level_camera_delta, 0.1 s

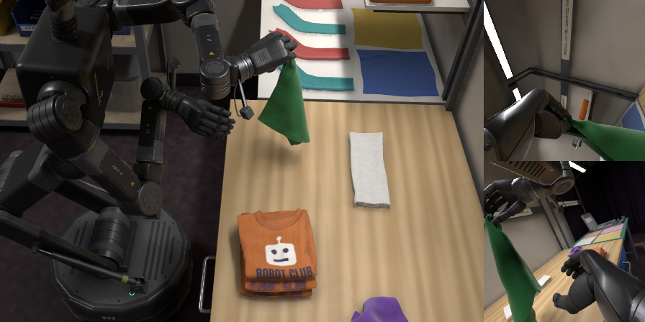R -40 1031 1111, 94 35 5, 16 -29 -94, 44, tips 15 17 124, 21 76 125, 4 76 125, -13 76 122, -28 79 109. L 116 826 1118, 48 44 76, -75 65 10, 0, tips 12 -40 125, 21 -52 126, 2 -53 127, -13 -47 122, -28 -49 109. Base. Camera 2009, 0 74 68, 100 0 0

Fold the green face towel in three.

R498502506504503500499t500500500r500500500l500500500 L500500499501501499500t510454471i497528485m503516491r500500500l500500500 B500500500
